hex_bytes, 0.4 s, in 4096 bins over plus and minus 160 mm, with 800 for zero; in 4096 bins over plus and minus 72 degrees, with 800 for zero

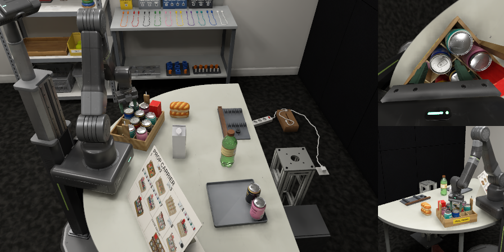R -318 1064 1375, 0 100 0, 88 0 47, 65. Base. Camera 1184, 1 65 76, 100 -2 0

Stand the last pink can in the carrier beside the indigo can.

59F8C045480080080069C800800800
